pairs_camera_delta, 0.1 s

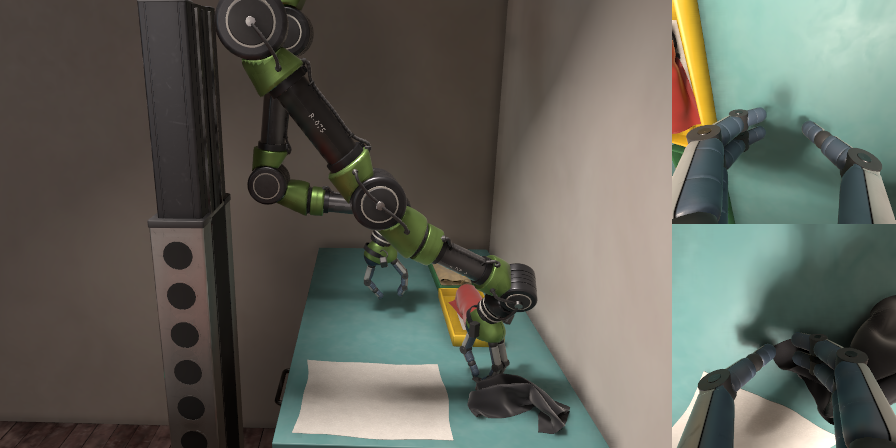R 321 328 1258, 1 96 27, 63 20 -75, 17, tips 0 -18 145, 12 17 146, -12 16 146. L 148 185 1573, 24 93 26, -97 22 12, 39, tips 0 29 145, 12 -27 147, -12 -28 147. Base. Camera 1491, -1 -96 -28

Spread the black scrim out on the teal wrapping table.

R: position x=+1 y=+2 z=+0 rotation rx=-0.1 ry=+0.1 rz=-0.1 grip=-8 thumb thumb_x=+0 thumb_y=+3 thumb_z=+1 index index_x=+0 index_y=-4 index_z=+0 middle middle_x=+0 middle_y=-3 middle_z=+0 | L: position x=+0 y=+0 z=+0 grip=-1 thumb thumb_x=+0 thumb_y=+0 thumb_z=+0 index index_x=+0 index_y=+0 index_z=+0 middle middle_x=+0 middle_y=+0 middle_z=+0 | base forward=+0 left=+0 turn_left=+0.0
